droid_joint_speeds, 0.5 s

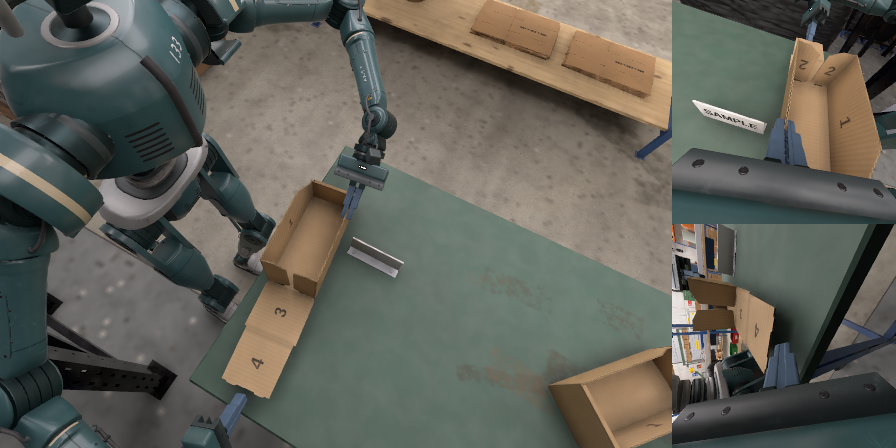R joints 13 50 -7 73 -75 98 -33, 401 -355 27, -4 82 -57, 43 -50 -75, 0. L joints 73 53 -94 104 -55 37 -65, 438 76 99, 4 -82 -57, -100 -5 0, 2. Torso joints 467. Base. Camera 529 -293 795, -13 43 -89, 91 40 6

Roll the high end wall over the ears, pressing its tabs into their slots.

[-0.07, -0.01, -0.05, 0.23, 0.03, -0.16, 0.75, 1.00, 0.13, -0.08, -0.14, 0.01, -0.19, -0.02, 0.24, 1.00, 0.000, 0.000, 0.000, 0.000]
